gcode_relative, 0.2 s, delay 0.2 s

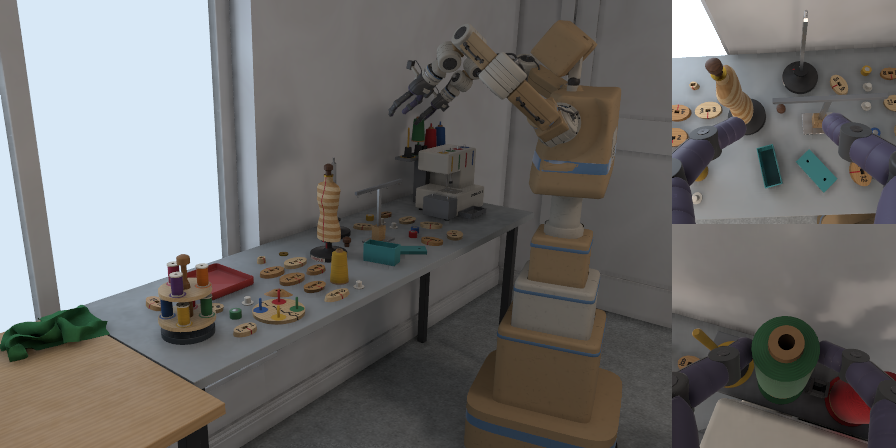R 638 -324 358, 70 -1 -71, 0 -100 0, 38, tips 0 -27 146, 0 28 146. L 485 325 479, 68 -18 -71, -26 -97 0, 52, tips 0 35 146, 0 -34 146. Base. Camera -198 2149 721, 42 -86 -30, -90 -44 0

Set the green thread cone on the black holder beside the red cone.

T1 G91 G1 X-0.1 Y-0.3 Z-19.3 A0.0 B0.0 C0.0 S22.9
T2 G91 G1 X0.1 Y-0.3 Z0.0 A0.0 B0.0 C0.0 S52.7
